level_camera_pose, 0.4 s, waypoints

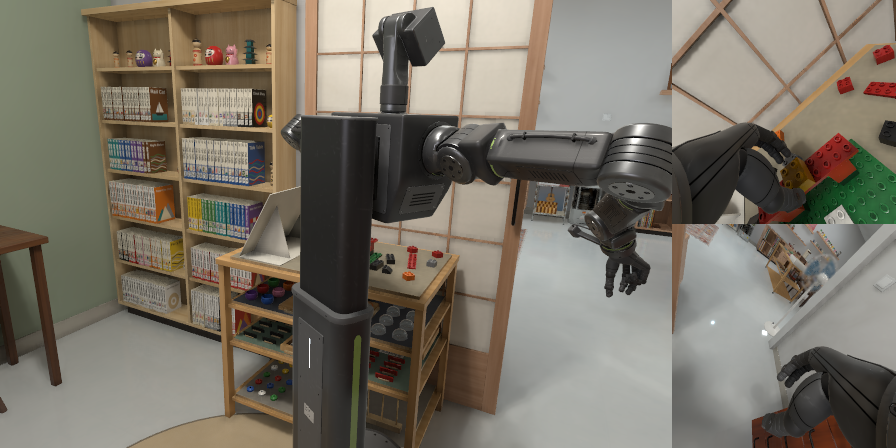R 648 379 912, 0 100 0, 91 0 41, 41, tips 13 12 105, 20 66 106, 5 66 105, -8 33 55, -18 33 50. L 103 466 1680, 0 100 0, -43 1 -90, 40, tips 13 -13 105, 20 -65 105, 6 -65 105, -9 -34 51, -18 -34 46. Base. Camera 578, 1 25 97, 100 -3 0
R662595478500600500591500541041t500500500i500500500m500500500r500500500l500500500 L526617670500600500457501410040t500500500i500500500m500500500r500500500l500500500 B500500500

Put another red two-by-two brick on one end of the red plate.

R662595478500600500591500541042r500500499 L543607669500600500444501417040t500501500r500500504l500500502
